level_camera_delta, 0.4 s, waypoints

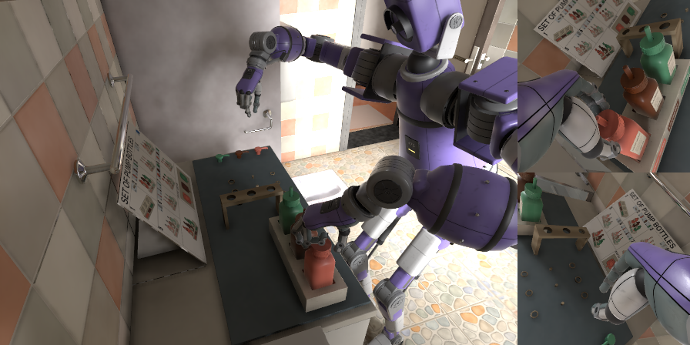R -44 431 973, 0 100 0, -55 0 -83, 10, tips 15 29 124, 15 65 125, 6 43 74, -10 40 65. L 108 506 451, 1 100 -1, 94 -1 -35, 50, tips 15 -14 124, 24 -80 126, 7 -79 125, -10 -40 66. Base. Camera 1497, -3 57 82, 100 5 0

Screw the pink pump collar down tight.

R500500500500500500501t500500500i500500500m500500500r500500500 L499500500500403501501t500500500i500500500m500500500r500500500 B500500500
